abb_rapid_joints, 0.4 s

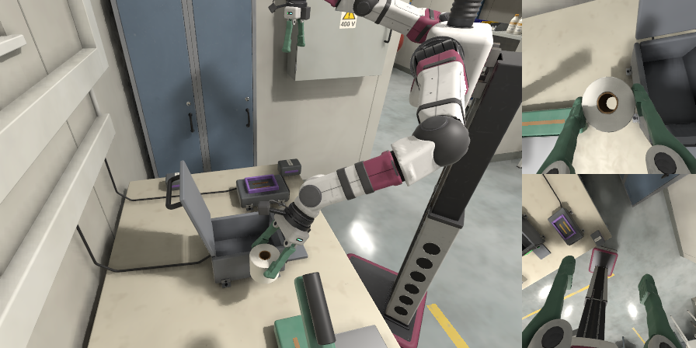R joints 108 2 14 -157 115 -154, 525 40 492, 0 0 -100, 0 -100 0, 100. L joints -30 77 78 -126 31 52, 267 645 147, 36 47 -81, 79 -61 0, 71. Torso joints 931. Camera 33 1034 700, 44 -70 -57, -84 -54 0
T_ROB_R: MoveAbsJ [107.6,1.9,14.4,-156.6,114.9,-154.0], vmax, fine, tool0;
T_ROB_R: g_MoveTo 100.0;
T_ROB_L: MoveAbsJ [-30.1,77.1,77.6,-126.1,31.3,52.1], vmax, fine, tool0;
T_ROB_L: g_MoveTo 70.6;
Set_torso [930.9];

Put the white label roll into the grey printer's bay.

T_ROB_R: MoveAbsJ [107.4,1.9,14.9,-156.5,115.2,-153.9], vmax, fine, tool0;
T_ROB_L: MoveAbsJ [-25.3,87.4,87.0,-123.6,42.6,61.0], vmax, fine, tool0;
T_ROB_L: g_MoveTo 60.1;
